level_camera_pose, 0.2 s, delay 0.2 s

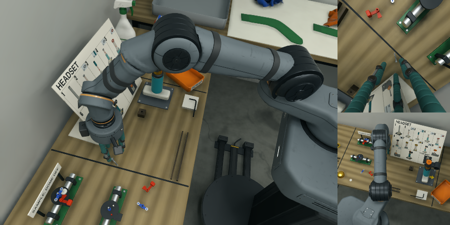R -134 734 357, 1 100 0, -29 0 -96, 46. Base. Camera 792, 7 81 59, 100 -8 0
R466684339501600500471500404046 B500500500

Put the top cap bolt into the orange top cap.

R465686337500600500471500404046
